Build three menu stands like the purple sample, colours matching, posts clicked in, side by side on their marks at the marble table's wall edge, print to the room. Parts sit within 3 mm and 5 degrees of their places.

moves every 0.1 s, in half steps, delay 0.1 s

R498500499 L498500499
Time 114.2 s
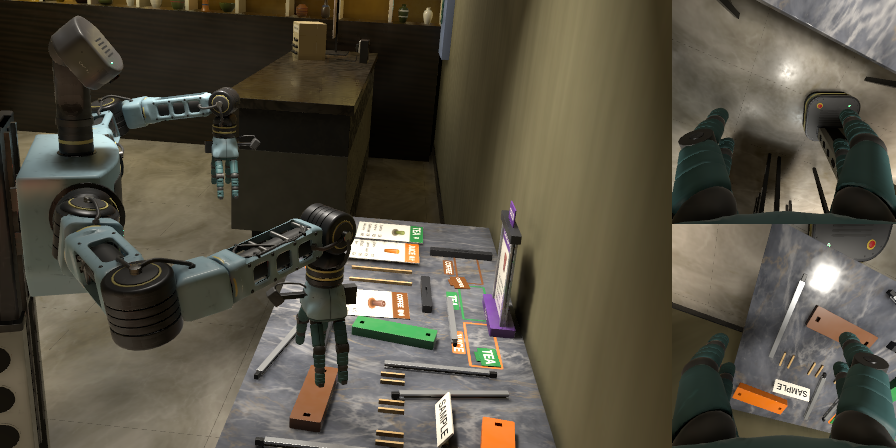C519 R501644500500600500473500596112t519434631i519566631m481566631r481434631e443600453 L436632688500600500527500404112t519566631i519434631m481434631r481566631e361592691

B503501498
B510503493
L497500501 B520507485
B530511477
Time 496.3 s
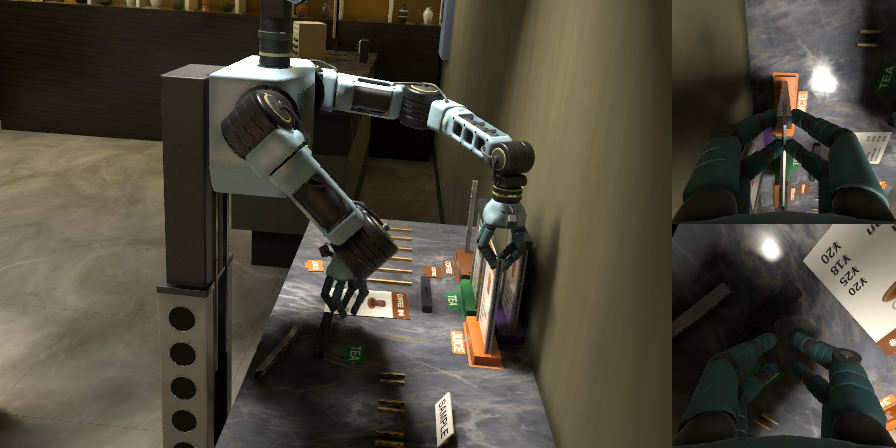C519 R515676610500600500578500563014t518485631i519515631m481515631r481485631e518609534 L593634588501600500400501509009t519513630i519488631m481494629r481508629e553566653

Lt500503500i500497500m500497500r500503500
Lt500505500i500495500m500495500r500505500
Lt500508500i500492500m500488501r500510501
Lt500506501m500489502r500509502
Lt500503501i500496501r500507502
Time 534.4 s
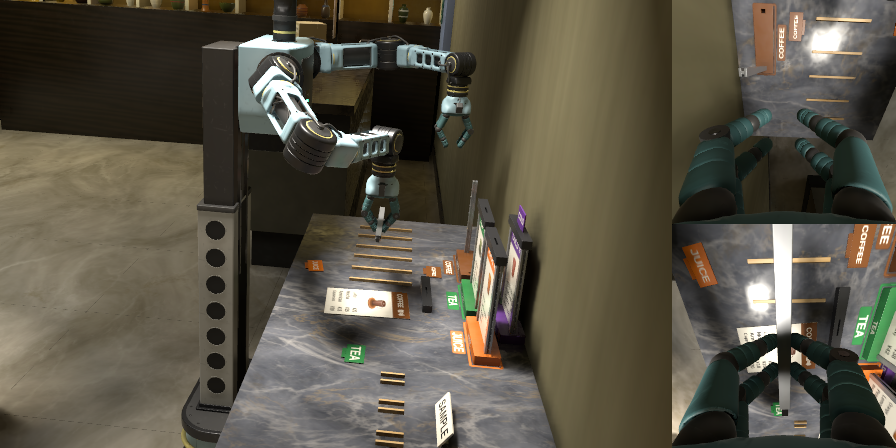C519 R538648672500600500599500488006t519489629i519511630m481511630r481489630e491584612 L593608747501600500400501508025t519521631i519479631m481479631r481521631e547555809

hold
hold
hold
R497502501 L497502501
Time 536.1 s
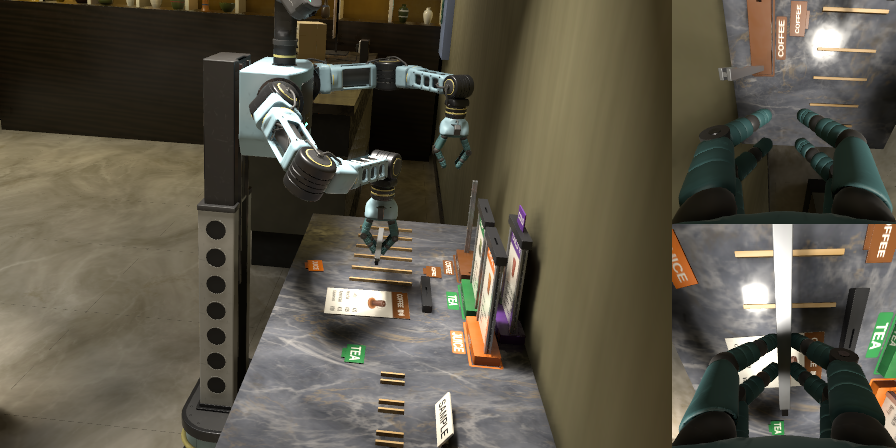C519 R538663673500600500599500488006t519489629i519511630m481511630r481489630e491599612 L593623747501600500400501508025t519521631i519479631m481479631r481521631e547570809

R503496504502506488500 L499500502
R507492504508512474500
R516486509521518459500
R525482512533520450500
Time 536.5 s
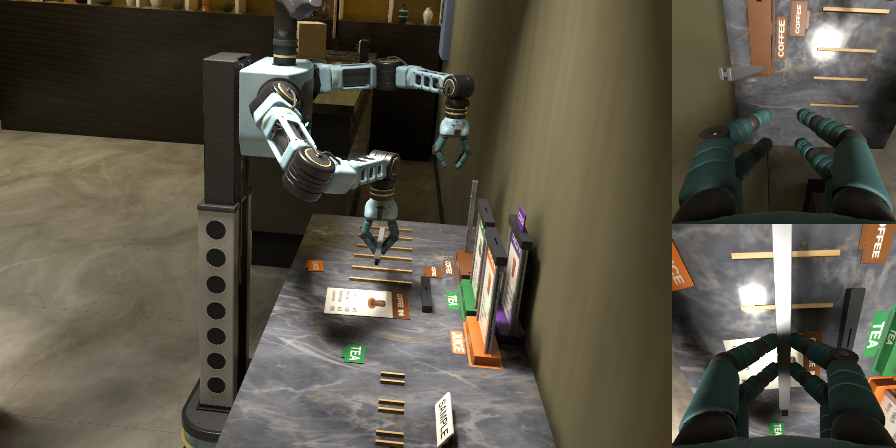C519 R539662673508600502598493484006t519489629i519511630m481511630r481489630e488598611 L593623747501600500400501508025t519521631i519479631m481479631r481521631e547570809

R536478518546516448500
R547476522555510451500
R559474526565504458500
R568472529570500466500
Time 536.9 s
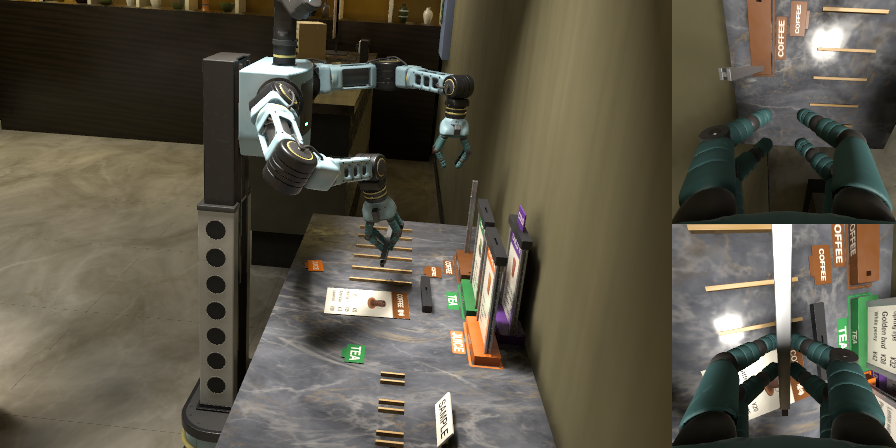C519 R545660676534591523592473472006t519489629i519511630m481511630r481489630e478592606 L593623747501600500400501508025t519521631i519479631m481479631r481521631e547570809

R576472529570500473500
R578472528569500479500
R580474525562504484500
R580478525557508488500
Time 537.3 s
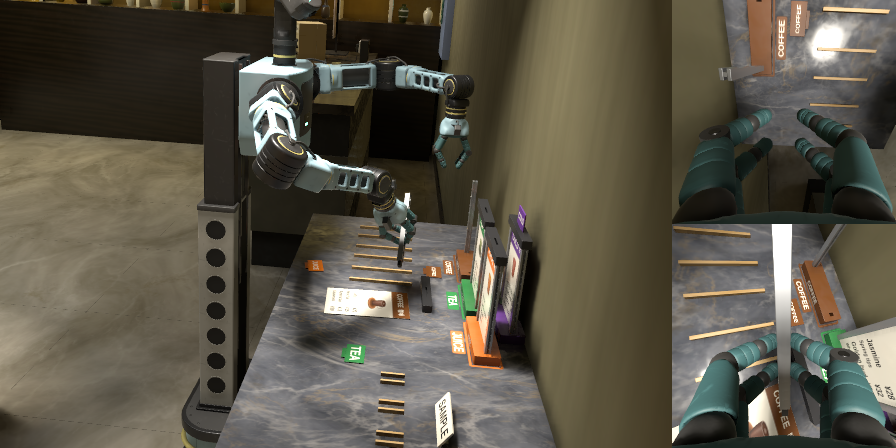C519 R557656682544572553589473462006t519489629i519511630m481511630r481489630e477592606 L593623747501600500400501508025t519521631i519479631m481479631r481521631e547570809

R587480526554514489500
R593482530556520490500
R602486530556532490500
R607490530554544489500
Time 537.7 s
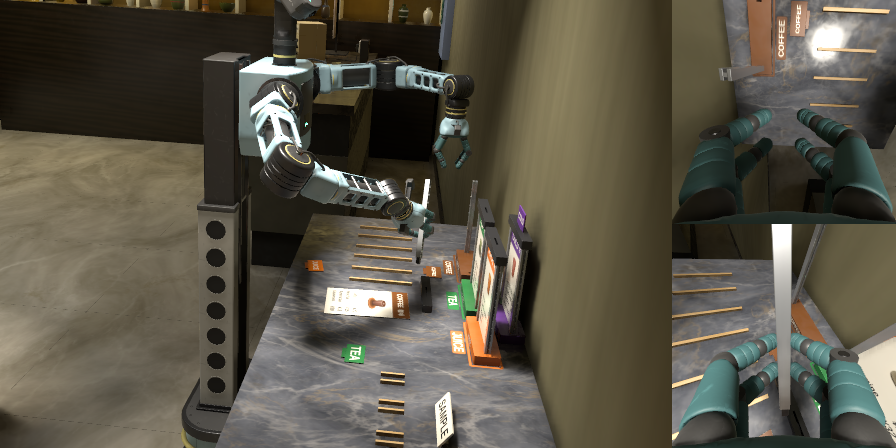C519 R571652686552551569585482450006t519489629i519511630m481511630r481489630e482600610 L593623747501600500400501508025t519521631i519479631m481479631r481521631e547570809

R603498528551556487500
R594502528545564486500
R582508525537568484500
R571512521529570482500
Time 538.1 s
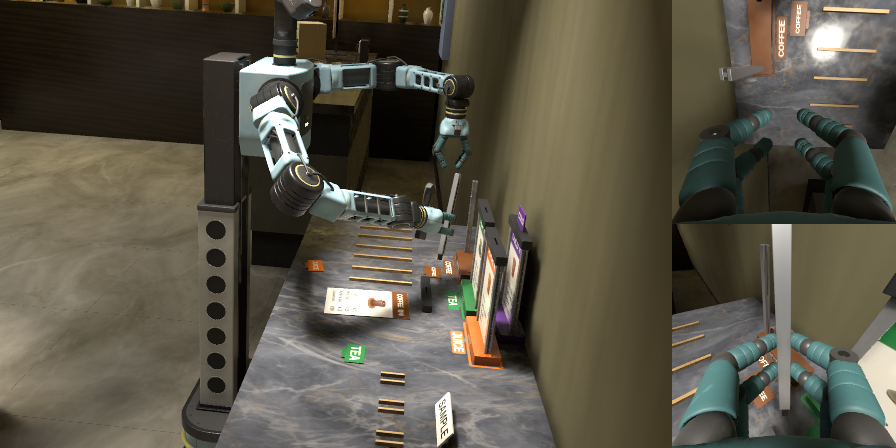C519 R587651691573529562566494425006t519489629i519511630m481511630r481489630e488610617 L593623747501600500400501508025t519521631i519479631m481479631r481521631e547570809

R560522515521574480500
R552528513514576478500
R543534513510578478500
R536536513507576479500
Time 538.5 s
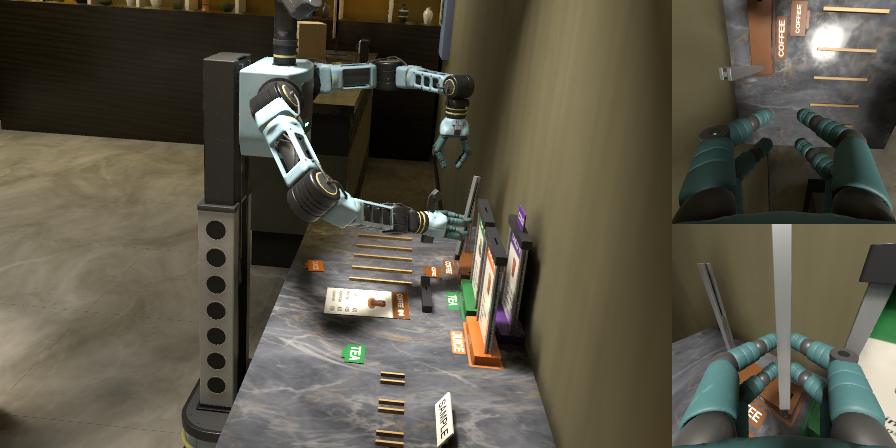C519 R598654692594514532533499405006t519489629i519511630m481511630r481489630e496619627 L593623747501600500400501508025t519521631i519479631m481479631r481521631e547570809

R527534513505568480500
R516530512503556483500
R508524509500542488500
R503516506499528493500
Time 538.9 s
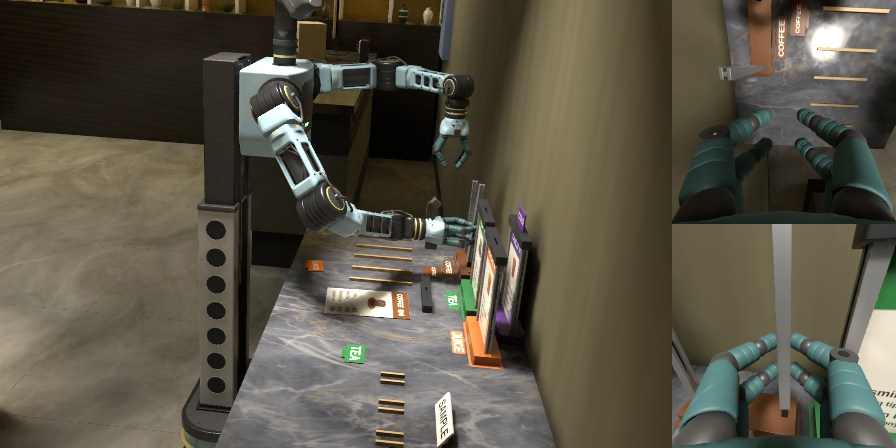C519 R603659693600503499499500400006t519489629i519511630m481511630r481489630e500629644 L593623747501600500400501508025t519521631i519479631m481479631r481521631e547570809

R501508503500518496500
hold
R499500502
hold
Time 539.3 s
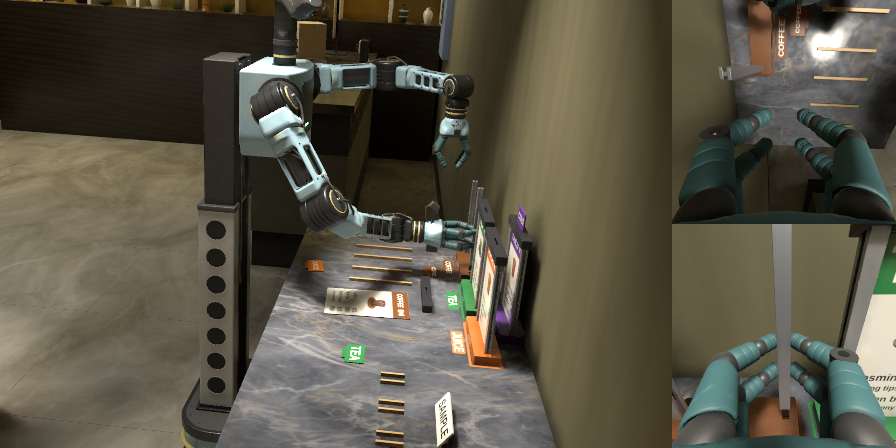C519 R603661694599500489489500401006t519489629i519511630m481511630r481489630e500630648 L593623747501600500400501508025t519521631i519479631m481479631r481521631e547570809

hold
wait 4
R497498498
hold
hold
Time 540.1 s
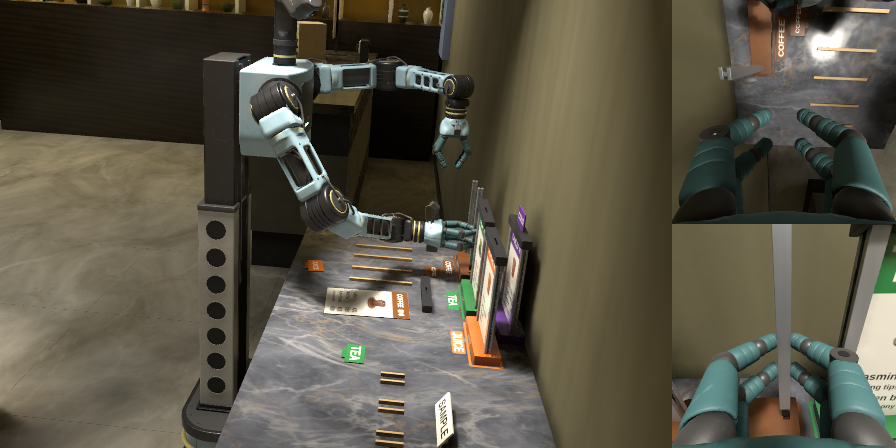C519 R603661694599501488488500401006t519489629i519511630m481511630r481489630e500630648 L593623747501600500400501508025t519521631i519479631m481479631r481521631e547570809

R498498499
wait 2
R498500499499500497500
R497502496
R497506496498500495500
R497508496
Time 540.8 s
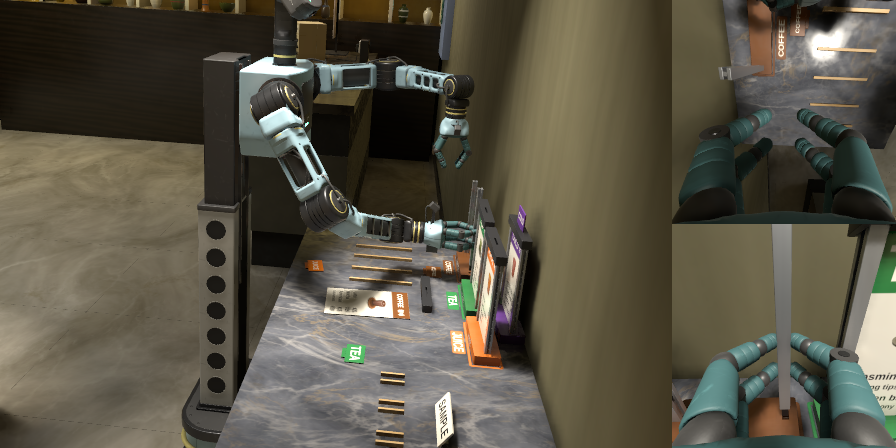C519 R603661693599500488488500401006t519489629i519511630m481511630r481489630e500631649 L593623747501600500400501508025t519521631i519479631m481479631r481521631e547570809

R497512498
R497512501
R497512501
R497512501
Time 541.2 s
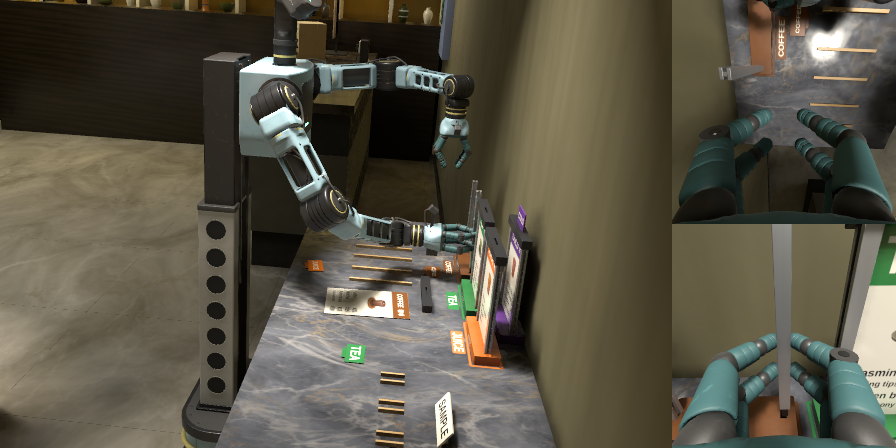C519 R603663693599498488488500401006t519489629i519511630m481511630r481489630e501631650 L593623747501600500400501508025t519521631i519479631m481479631r481521631e547570809

R498512499
R498514499
R498512499
R498514499t500528483i500455456m500455456
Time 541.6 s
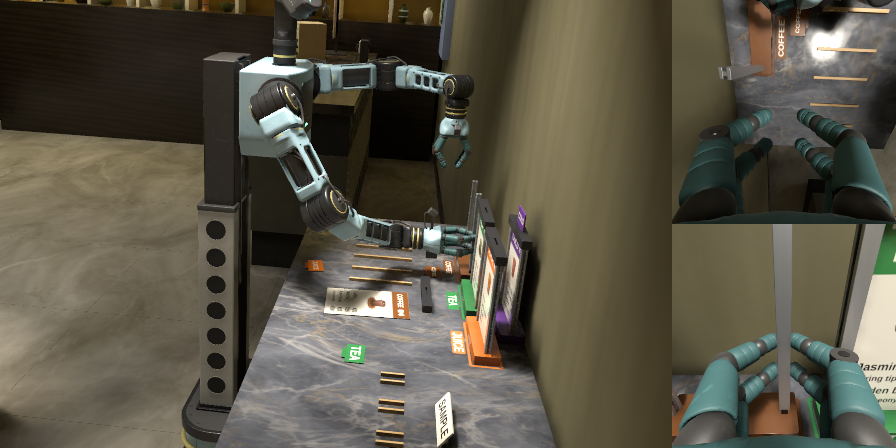C519 R603665693599498488488500401006t519489629i519511630m481511630r481489630e501631651 L593623747501600500400501508025t519521631i519479631m481479631r481521631e547570809

R498510499
hold
hold
R498498499
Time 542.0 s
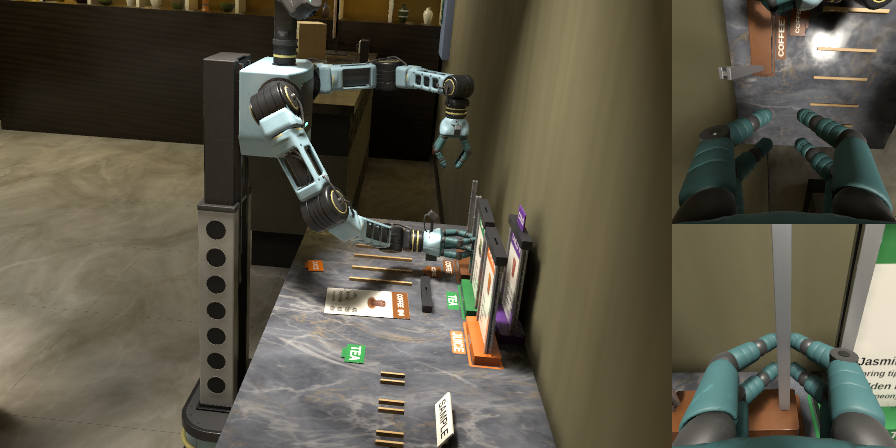C519 R603666693599498488488500401006t519488629i519511630m481511630r481489630e501631652 L593623747501600500400501508025t519521631i519479631m481479631r481521631e547570809

hold
hold
hold
hold
hold
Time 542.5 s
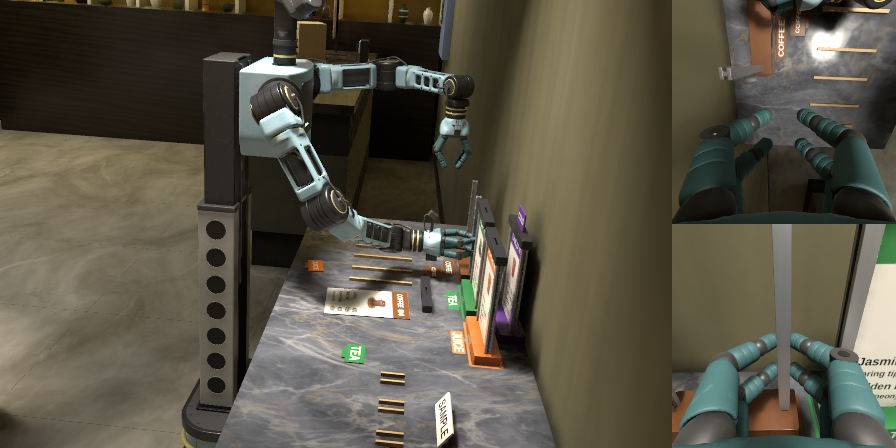C519 R603666693599498488488500401006t519488629i519511630m481511630r481489630e501631651 L593623747501600500400501508025t519521631i519479631m481479631r481521631e547570809

R498502499
R498506499
R498510499
R498514499
R498518499
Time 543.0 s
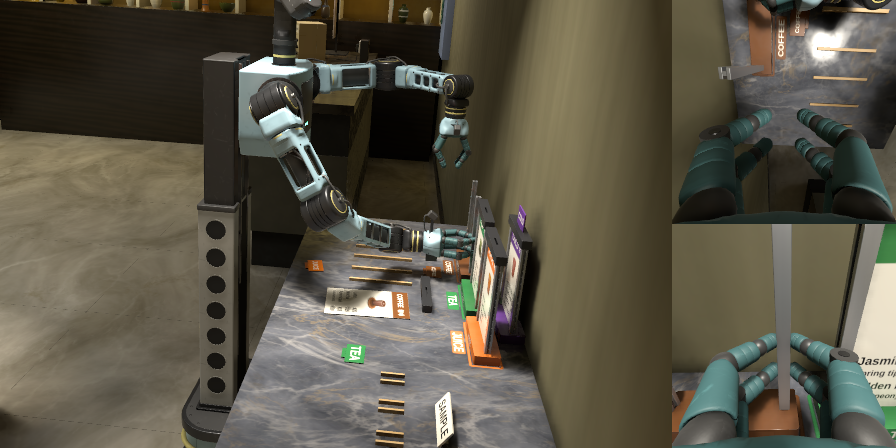C519 R603667693599497488488500401006t519488629i519511630m481511630r481489630e501632652 L593623747501600500400501508025t519521631i519479631m481479631r481521631e547570809

R498520499
R498520499
R499520497t500531478i500456460m500456460r500545459
hold
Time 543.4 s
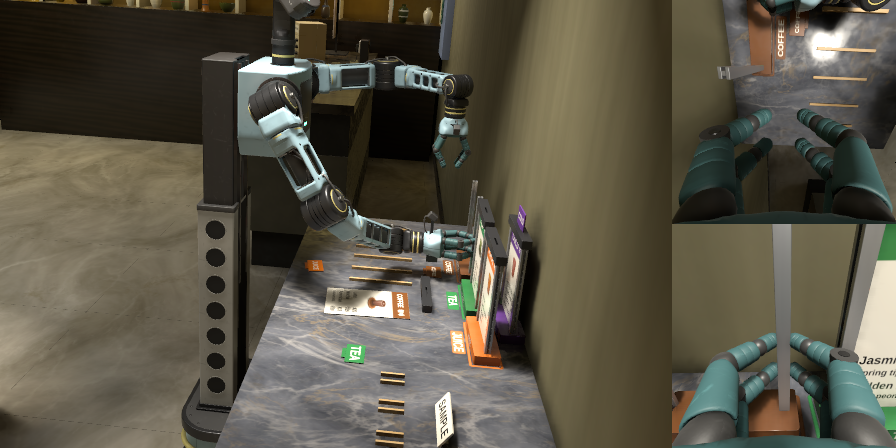C519 R604667693599497488488500401007t519488630i519511630m481511630r481489630e501632653 L593623747501600500400501508025t519521631i519479631m481479631r481521631e547570809

hold
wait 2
R495512497
R495506497
R497502498
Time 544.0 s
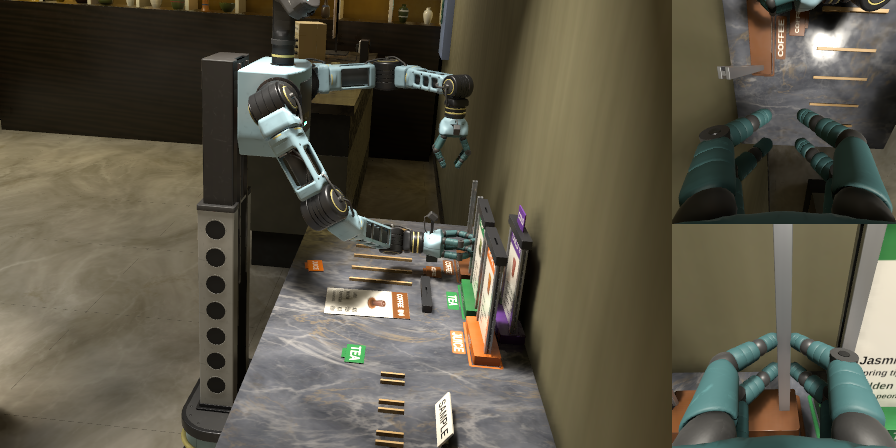C519 R604667693599497488488500401006t519489629i519511630m481511630r481489630e501632653 L593623747501600500400501508025t519521631i519479631m481479631r481521631e547570809

R494496499
R496494500
R496492500
hold
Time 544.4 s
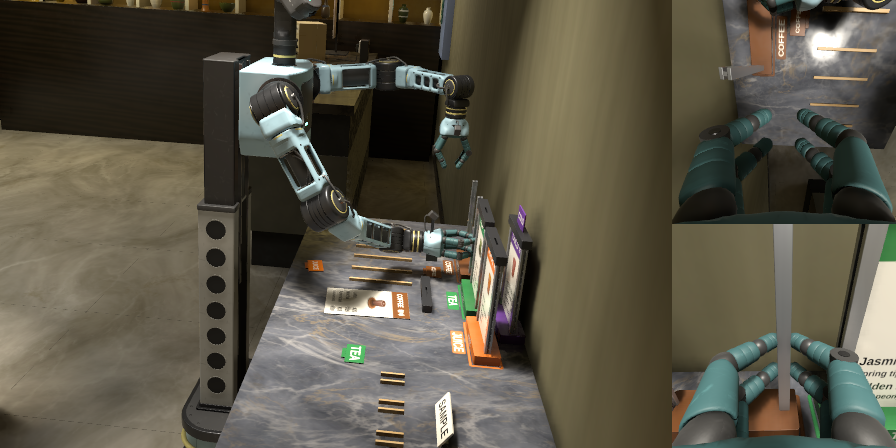C519 R604667693599499488488500401006t519489629i519511630m481511630r481489630e501632652 L593624747501600500400501508025t519521631i519479631m481479631r481521631e547570809

hold
hold
hold
R497500501
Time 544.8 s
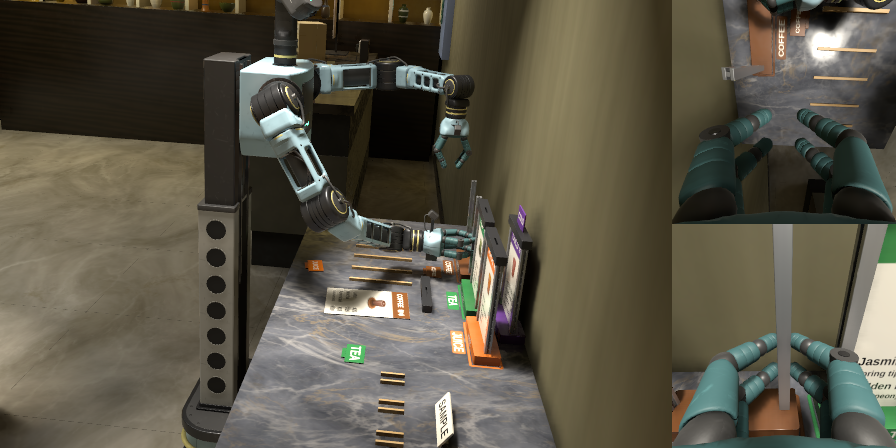C519 R603666693599498488488500401006t519489629i519511630m481511630r481489630e501632651 L593623747501600500400501508025t519521631i519479631m481479631r481521631e547570809

R497502498
hold
R497502498t500524486i500463473m500463473r500537473
Rt500509496i500485493m500485493r500515493
Rt500499500i500501500m500501500r500499500
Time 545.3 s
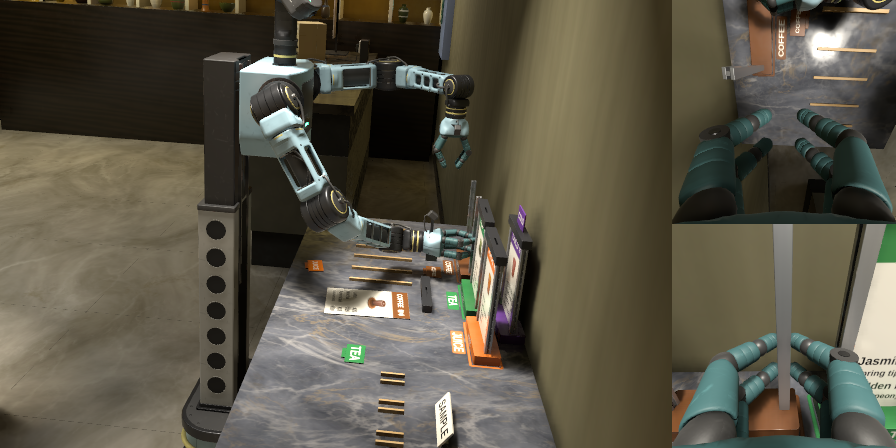C519 R603667693599498488488500401007t519488629i519511630m481511630r481489630e501632652 L593623747501600500400501508025t519521631i519479631m481479631r481521631e547570809

Rt500497500i500503500m500503500r500497500
Rt500496500i500505500m500505500r500496500
R497500501t500489501i500512500m500512500r500489500
Rt500488501r500488500
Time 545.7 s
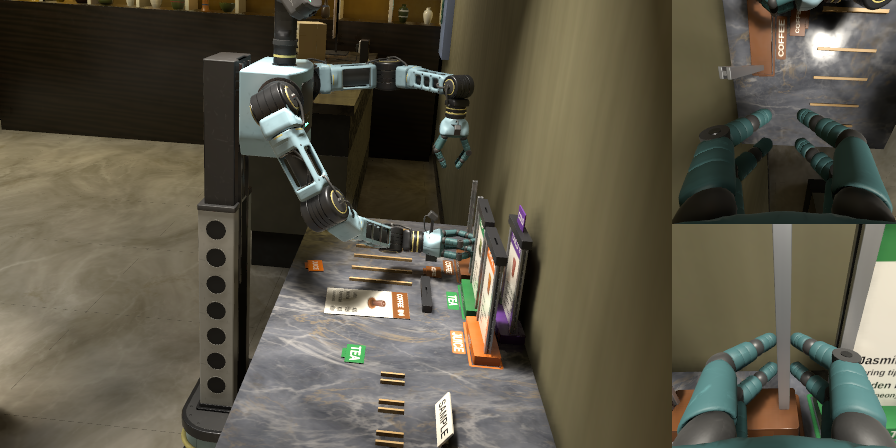C519 R603667693599498488488500401015t519484630i519516630m481515630r481484631e501632652 L593623747501600500400501508025t519521631i519479631m481479631r481521631e547570809

Rt500493501i500508500r500492500
Ri500503500
hold
hold
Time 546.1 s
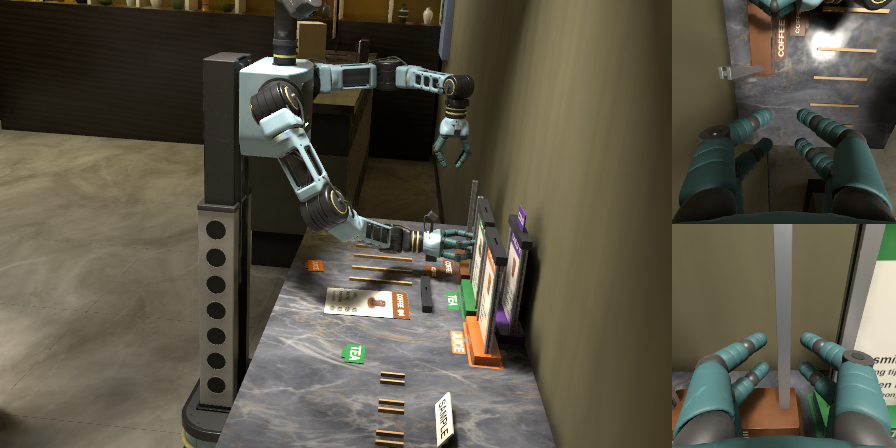C519 R603667693599498488488500401033t519475631i519525631m481525630r481475631e501632652 L593623747501600500400501508025t519521631i519479631m481479631r481521631e547570809

R488500500
R479500500
R467500502
R459498504
R454498504
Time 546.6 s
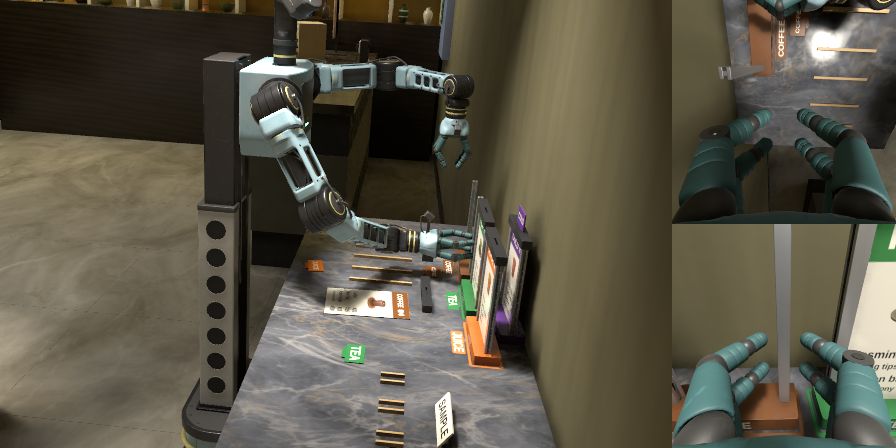C519 R599667693599498488488500401033t519475631i519525631m481525630r481475631e499632650 L593623747501600500400501508025t519521631i519479631m481479631r481521631e547570809

R453500506
R463500504
R476498502
hold
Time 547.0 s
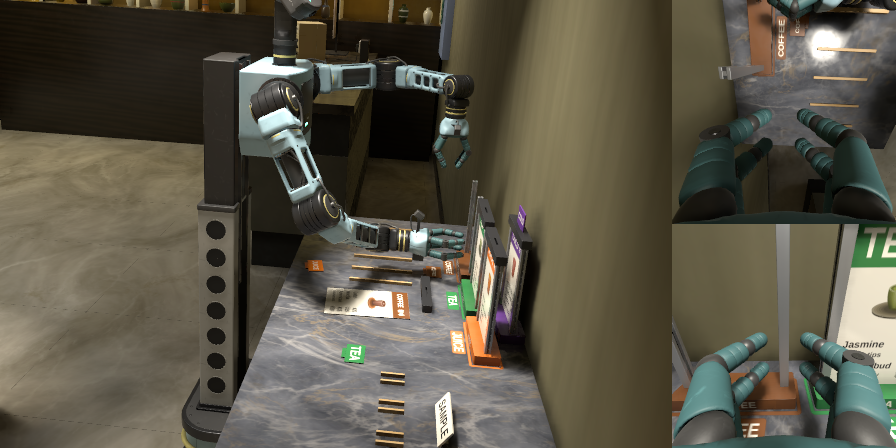C519 R593667694599498488488500401033t519475631i519525631m481525630r481475631e495633648 L593623747501600500400501508025t519521631i519479631m481479631r481521631e547570809

R493498501
hold
hold
hold
B500499500
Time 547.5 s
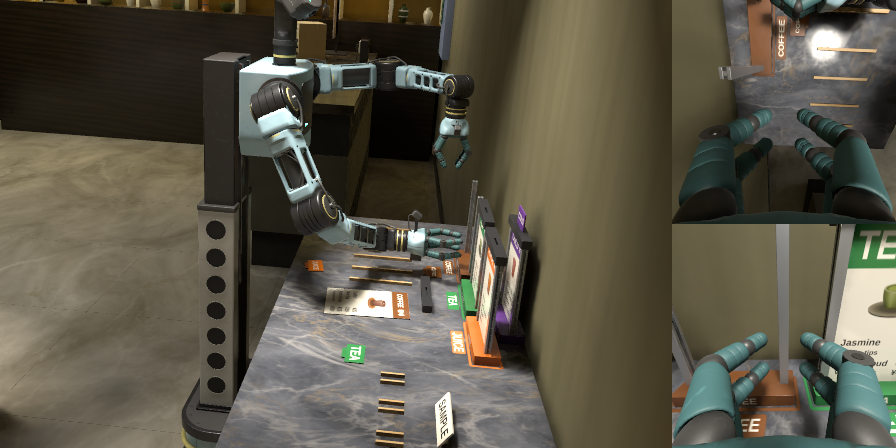C519 R593667694599498488488500401033t519475631i519525631m481525630r481475631e495633648 L593623747501600500400501508025t519521631i519479631m481479631r481521631e547570809

B497493500
B492481500
B487467500
B482455499
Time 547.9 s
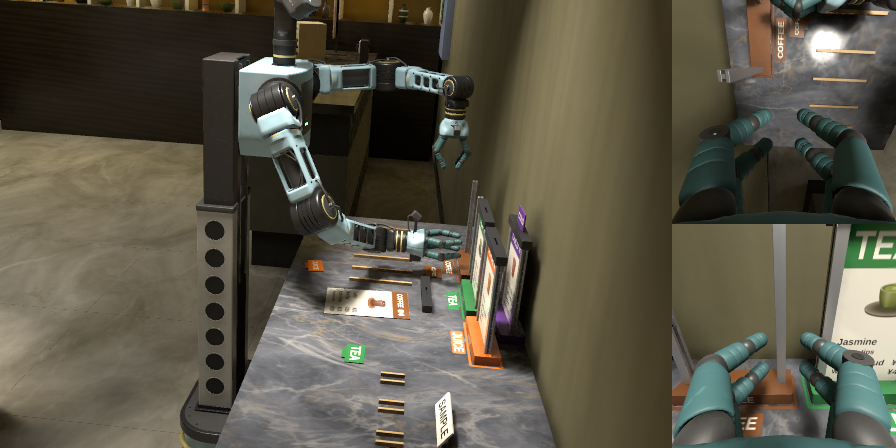C519 R591667691599498488488499401033t519475631i519525631m481525630r481475631e491633641 L591624744501600499400501508025t519521631i519479631m481479631r481521631e544570803

B478447499
B476442499
B476442499
B477445499
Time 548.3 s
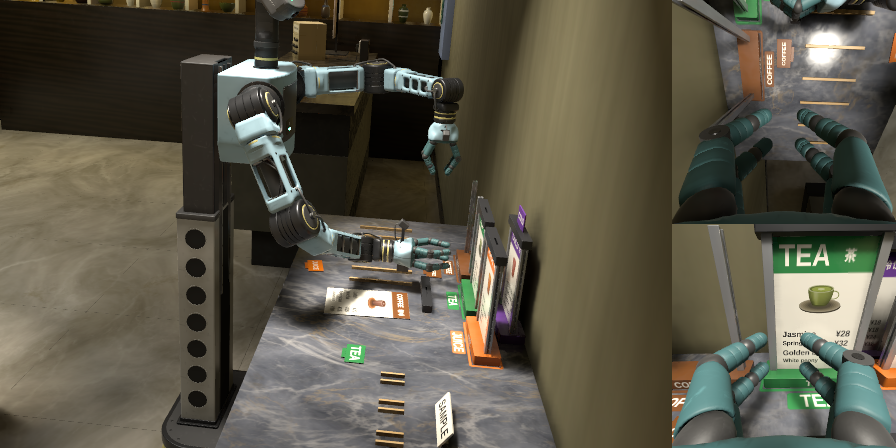C519 R578667668599498488488500401033t519475631i519525631m481525630r481475631e479633620 L579623721501600500400501508025t519521631i519479631m481479631r481521631e532570781

B480451499
B484461499
B489473499
B495487500
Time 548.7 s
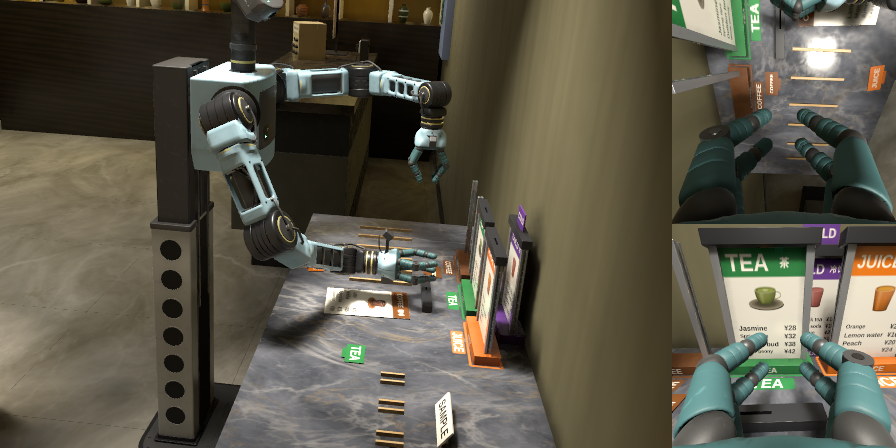C519 R568667649599498488488500401033t519475631i519525631m481525630r481475631e470633604 L568623702501600500400501509025t519521631i519479631m481479631r481521631e523570765

hold
hold
hold
hold
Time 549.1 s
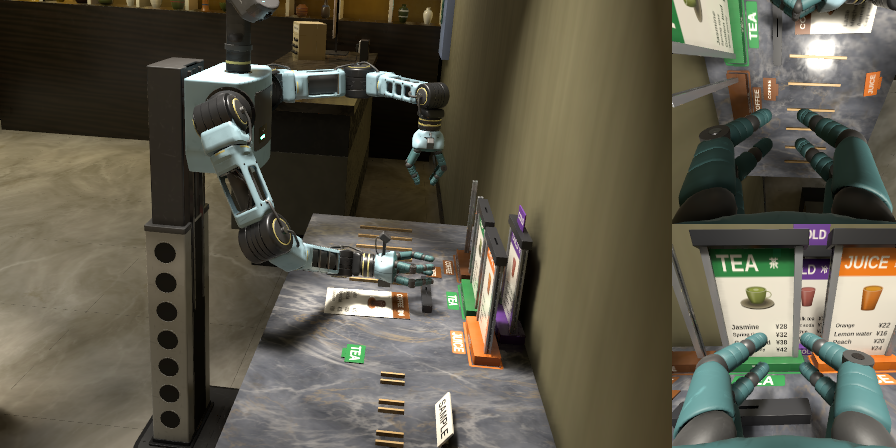C519 R568667649599498488488500401033t519475631i519525631m481525630r481475631e470633603 L569624702501600500400501508025t519521631i519479631m481479631r481521631e522570764

hold
hold
hold
hold
